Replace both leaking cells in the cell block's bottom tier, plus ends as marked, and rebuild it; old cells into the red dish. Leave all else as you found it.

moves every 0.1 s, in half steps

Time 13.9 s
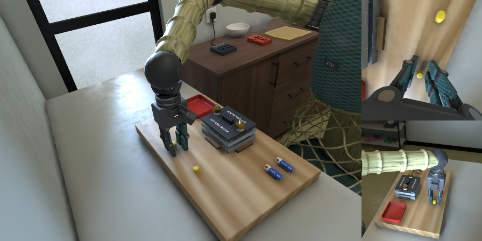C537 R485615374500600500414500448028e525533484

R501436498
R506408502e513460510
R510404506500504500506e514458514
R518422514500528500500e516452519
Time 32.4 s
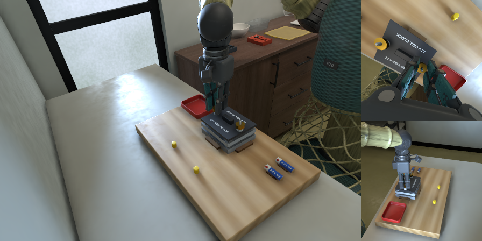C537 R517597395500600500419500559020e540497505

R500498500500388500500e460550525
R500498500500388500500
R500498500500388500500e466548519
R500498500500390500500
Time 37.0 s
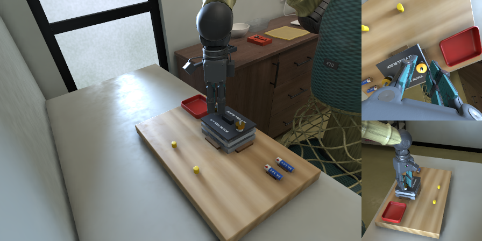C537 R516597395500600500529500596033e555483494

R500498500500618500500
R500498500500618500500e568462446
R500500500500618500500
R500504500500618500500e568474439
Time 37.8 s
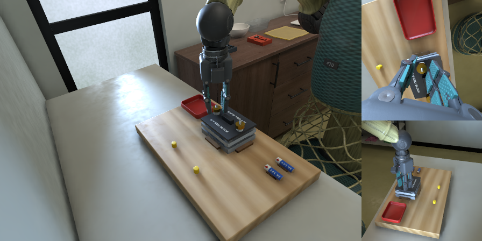C537 R516597395500600500600500500033e576473476

R501500498502498501467
hold
R500500500500500500500
hold
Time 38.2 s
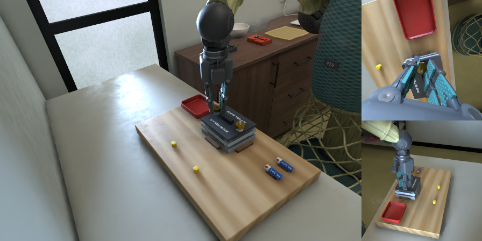C537 R516597395500600500600500501020e576473476

R499500502500498500500
R500500500500466500500e475506524
R500498500500422500500
R499498502500396500500e435524558
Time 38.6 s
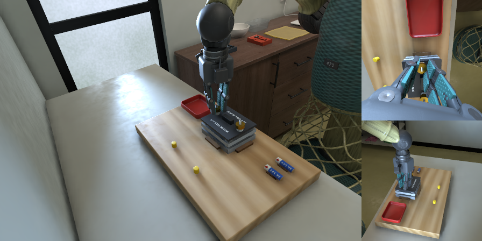C537 R516597395500600500596500528020e571474480

R499498502500388500500
R500498500500388500500e433536559
R500498500500388500500
R500498500501388498500e436544551
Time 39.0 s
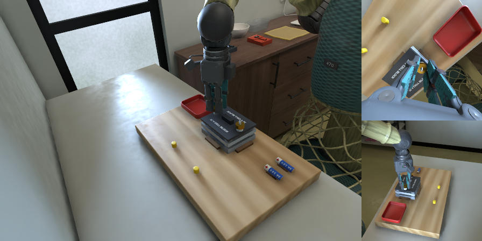C537 R516597395499600500542500591020e557482492

R500498500501388498500
R500498500501388498500e443548544
R500498500500388500500
R500498500500388500500e451550536
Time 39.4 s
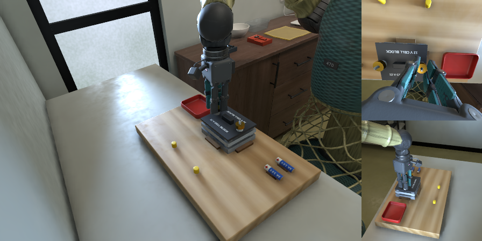C537 R517597395500600500460500592020e545492502

R500498500500388500500
R500498500500388500500e458550528
R500498500500388500500
R500498500500388500500e463550522
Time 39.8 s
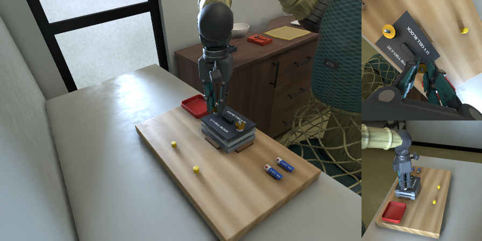C537 R517597395500600500405500531020e536502508

R500498500500388500500
R500498500500388500500e470546516
R500498500502392501500e473544513
R500498500502392501500
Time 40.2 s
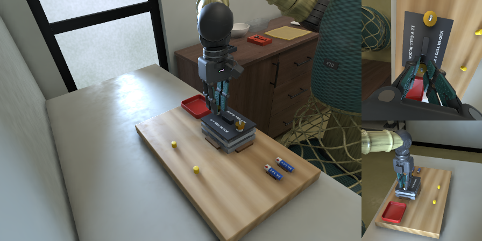C537 R517597395500600500413500451020e529513511

R500498500500392500500e478540511
R500498500500392500500
R500498500500394500500e481538509
R502498501499394502500
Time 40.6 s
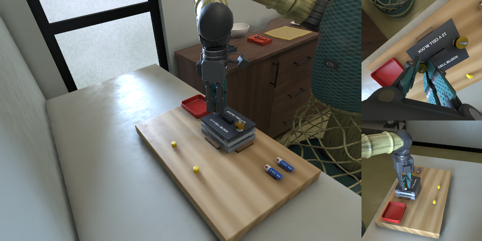C537 R517597395500600500476500403020e525521513

R502498501500394500500e484536507
R500498500502394501500
R500498500502392501500e486534503
R502498501500406500500
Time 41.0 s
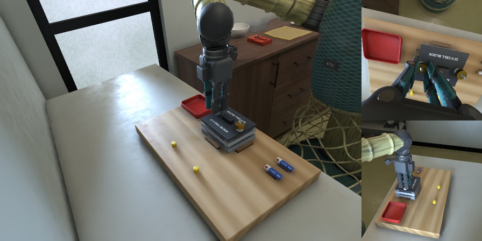C537 R517597395500600500553500415020e522529514

R500498500500446500500
hold
hold
R500496500500516500513e500498500
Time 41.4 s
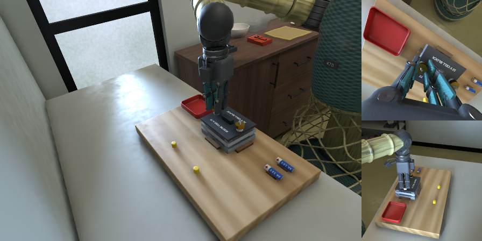C537 R517597395500600500572500430020e521530515

R500496500500536500500
R502496501500566500500e510476497
R503498499500590500500e512472496
R503500499500602500500
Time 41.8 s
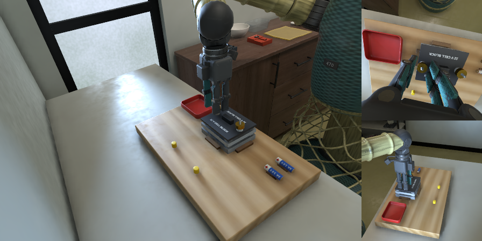C537 R517597395500600500534500406033e522527515

R500500500500606500500e516466493
R501498498500608500500
R501500498500608500500e518464494
R502500501500608500500
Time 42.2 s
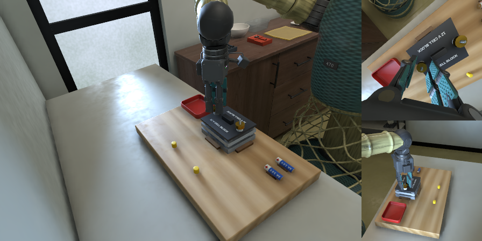C537 R517597395500600500455500410033e526519513

R500500500500608500500e520462493
R500498500498608499500
R500498500500608500500e523460490
R500498500500608500500
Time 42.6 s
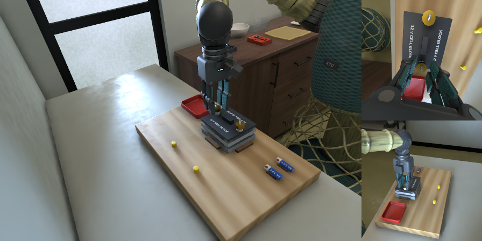C537 R517597395500600500404500471033e531510511

R501500498500608500500e528458485
R502500501500612500500
R502500501500612500500e534452480
R500498500500614500500
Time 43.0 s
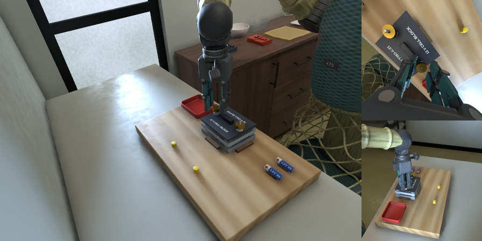C537 R517597395500600500414500551033e538500507

R501498498500616500500e541452474
R501498498500616500500
R500500500500616500500e550452467
R500498500500620500500
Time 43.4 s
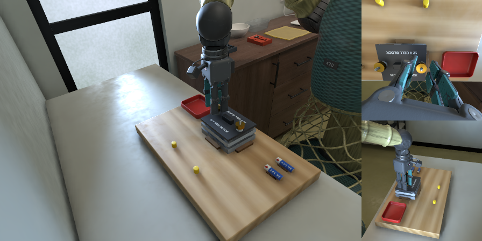C537 R516597395500600500485500599033e548489500

R500498500500618500500e558452459
R500498500499618502500e559456457
R500502500500620500500
R502500501500618500500e566462445
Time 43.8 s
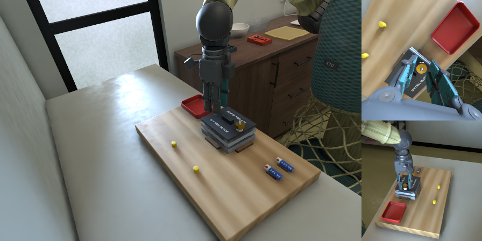C537 R516597395500600500568500574033e561479490

R503500499500618500500
R500502500500616500500e568472439
R500502500500582500500
R500500500500534500500
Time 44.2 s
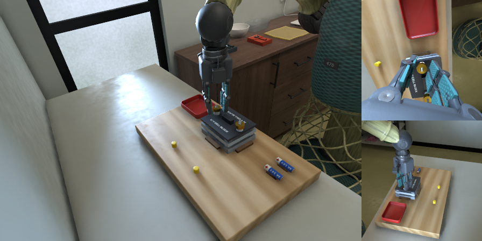C537 R516597395500600500600500504033e574474478

hold
hold
R500500500500500500467
hold
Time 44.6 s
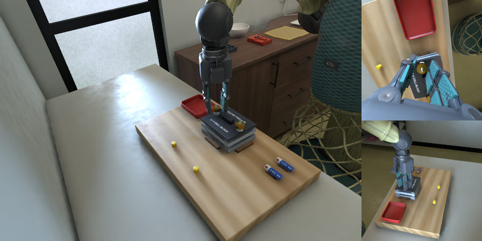C537 R516597395500600500600500501032e575473477

R500500500
hold
R500500500502498501500
R500500500502466501500e479508519
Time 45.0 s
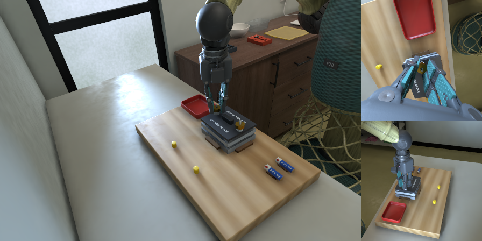C537 R516597395500600500600500501020e575473477

R500500500500420500500
R499500502498394499500e435524558
R500500500500388500500e430530560
R500500500500388500500
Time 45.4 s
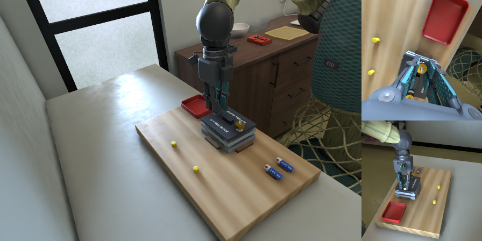C537 R516597395500600501576500565020e563478488

R500500500498388499500e437542554
R500498500500388500500e437546552
R500498500500388500500
R500498500501388498500e444548542
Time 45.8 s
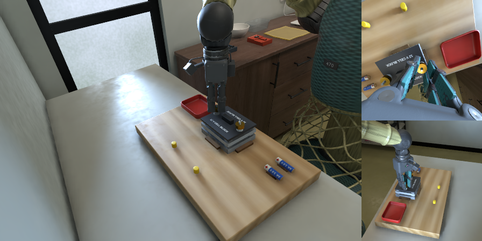C537 R516597395499600500502500600020e550487498

R500498500501388498500
R500498500501388498500e451550536
R500498500500388500500
R500498500500388500500e458550528
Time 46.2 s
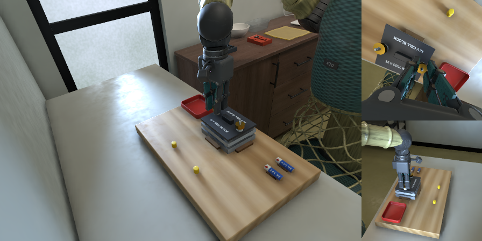C537 R517597395500600500426500568020e540498505

R500498500500386500500
R500498500500388500500e465550522
R500498500500388500500
R500498500500390500500e470546516
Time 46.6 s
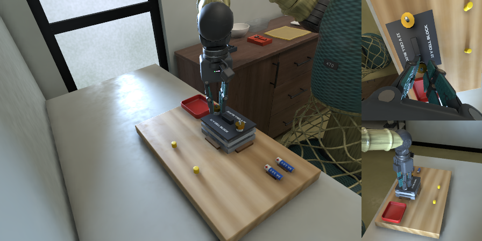C537 R517597395500600500401500489020e532508510

R500498500500392500500
R500498500500392500500e475542514
R500498500500392500500
R500498500500394500500e481538509
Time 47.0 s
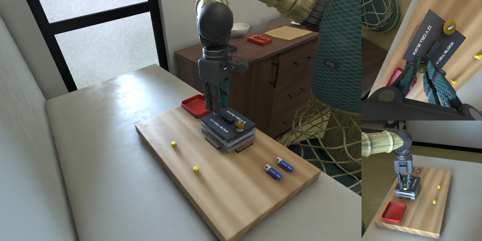C537 R517597395500600500439500420020e527517513

R500498500499394502500e482538508
R502498501499392502500e482538508
R500498500502392501500
R500498500502392501500e486534503
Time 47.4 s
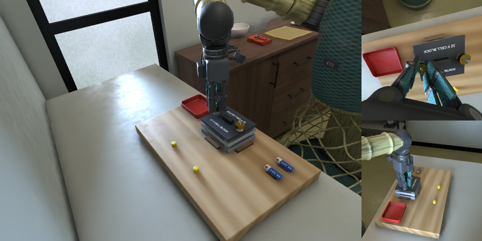C537 R517597395500600500515500401020e523525514

R503500499500394500500
R502500501500406500500e488532504
R502496501500446500500
R501494498500484500500
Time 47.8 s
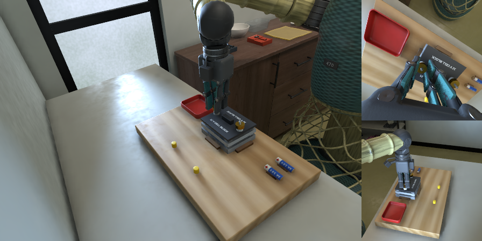C537 R517597395500600500571500429020e521531515

hold
R503498499
hold
hold
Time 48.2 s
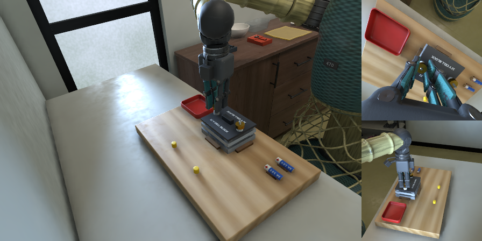C537 R517596395500600500571500430020e521531515

R500480500
R498462499500502500500
R493454495500518500500
R482460491500540500500e510476487
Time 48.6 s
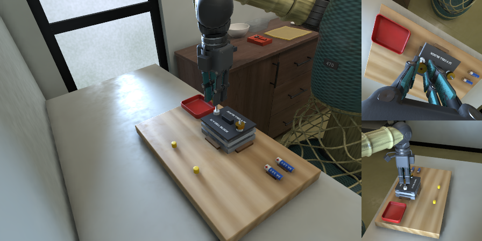C537 R516588394500600500564500423020e522527515

R467476484500570500500e510478480
R457492478500594500500e511478472
R456498475500604500500e513478469
R453500477500606500500e513478469
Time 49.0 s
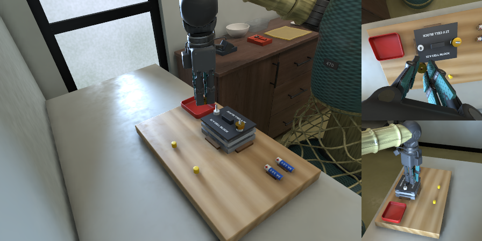C537 R507587390501600500499500400020e525523509

R455502477499608502500e513480469
R459504479499608502500e515480469
R466512482499606502500e515480469
R467522484499600502500e511486472
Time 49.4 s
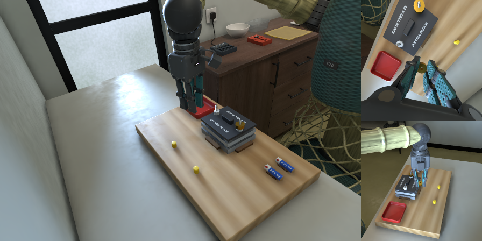C537 R498589385500600500427500431020e527518502

R471550486500566500500e500510474
R475580488500528500500e488534478
R484596491e482544486
R495590496e483540493
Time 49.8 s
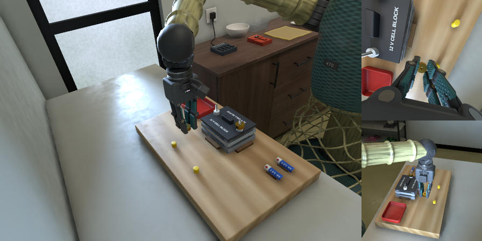C537 R493606383500600500414501448020e526524497

R502566501
R500542500499500502514
R500520500
hold
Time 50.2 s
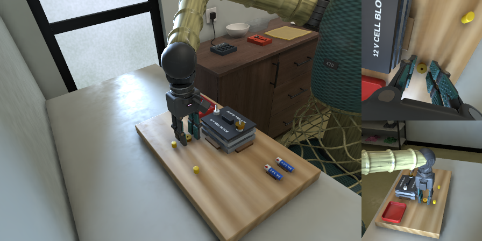C537 R493614383500600500414500448034e524528496

hold
hold
hold
R501470498
R503440499e508476506
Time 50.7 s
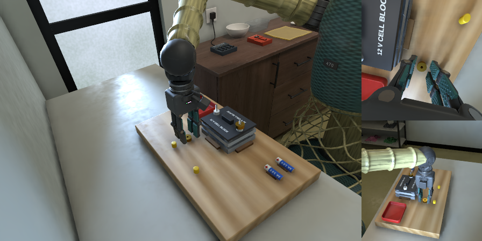C537 R493610383500600500414500448034e525527496

R507414499e512468507
R512410498500504500500e517462505
R522426494501526498500
R534446490501552498500
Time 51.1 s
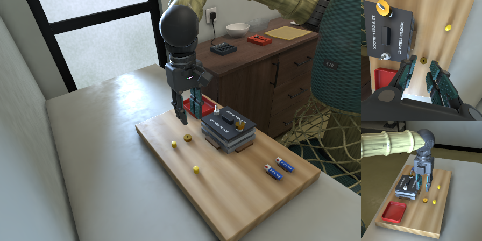C537 R497593382500600500408500460034e528519497

R541468489500576500500e528450490
R543482490500592500500e529452488
R548494487500600500500e533452483
R552498485500602500500e539448479
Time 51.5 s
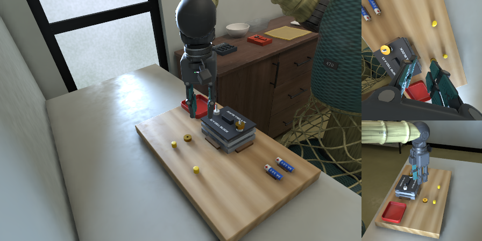C537 R507590380500600500404500528034e535508494

R556498484500600500500e542446476
R555498486500600500500e546446473
R555500486498600499500e551446471
R556500484498600499500e556446469
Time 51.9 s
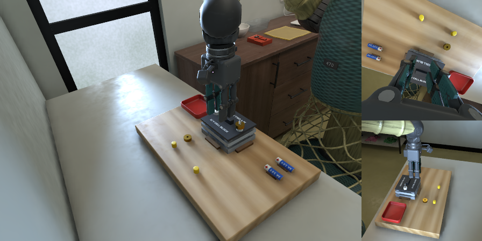C537 R518590376500600500449500586034e545496488

R555498486500596500500e559448466
R553500487501592498500e559452466
R541500489498574499500e551462471
R529500492500552500500e539472479
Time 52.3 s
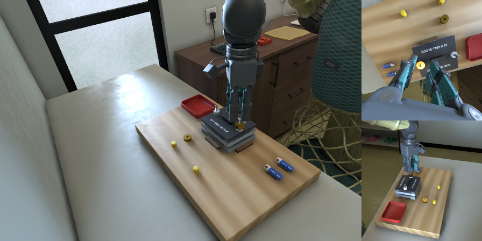C537 R529590374499600500508500600034e557486481

R514498497500528500500
hold
hold
hold
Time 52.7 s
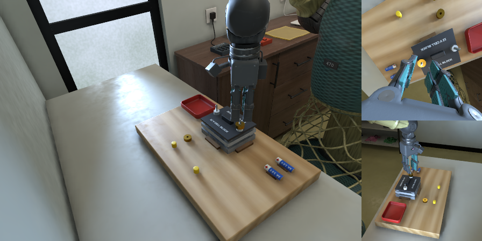C537 R530590374500600500516500599034e560484480

R500504500501530498500
R500510500501562498500
R501518498500570500500e535484473
R501524498499560502500e526490474
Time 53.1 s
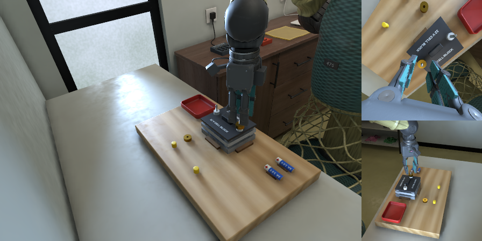C537 R530593373500600500554500584034e565481475

R499530502500536500500e515498480
R500530500500512500466e501506487
R503520499e496506494
R500506500e498502499
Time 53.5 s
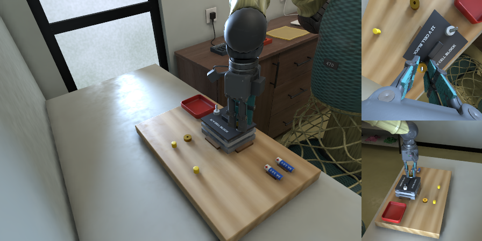C537 R530597374500600500562500578022e566482472

hold
hold
hold
R500500500500452500500
R500500500500404500500e444530536
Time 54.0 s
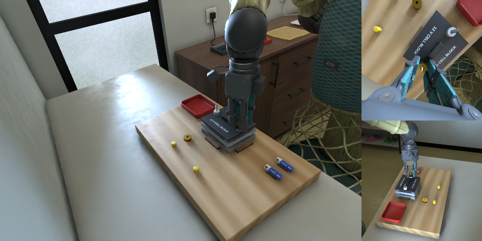C537 R530598374500600500551500586021e565483474

R498500499500386500500
R498498499500384500500e432546539
R500498500500386500500
R498498499501386498500e441550534
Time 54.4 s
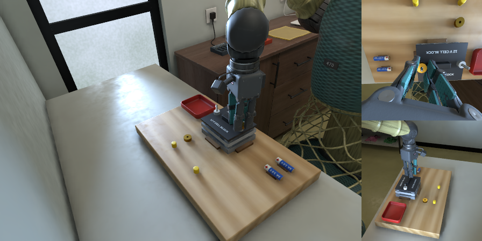C537 R530598373499600500468499595021e551491482

R500498500501386498500
R500498500500386500500e450552527
R500498500498386499500
R500498500499388497500e457550521
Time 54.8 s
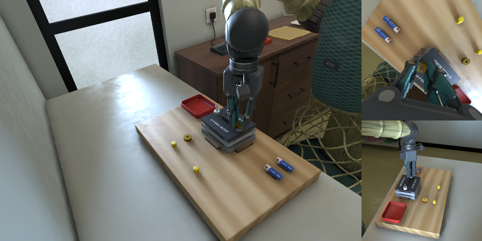C537 R530597374500600500408500539021e541502487

R501498498500388500500e461550516
R501498498500392500500
R500498500500392500500e467546512
R500498500500392500500
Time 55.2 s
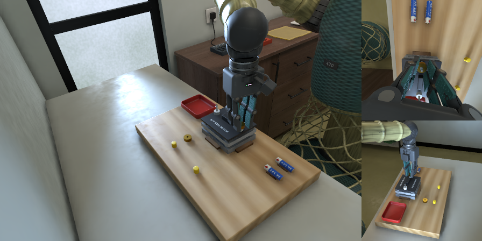C537 R530597373500600500409500458021e533512491

R500498500500390500500e473544508
R501498498500390500500
R500498500500392500500e478544506
R500498500500392500500
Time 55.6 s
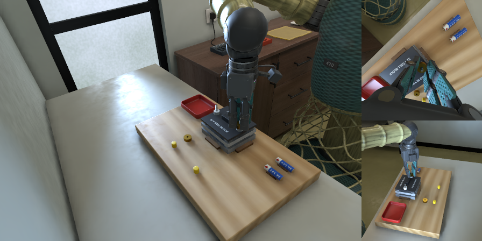C537 R530597373500600500469500405021e528521493

R500498500502394501500e481540503
R503498499502396501500
R502498501502396501500e487532501
R500498500500396500500
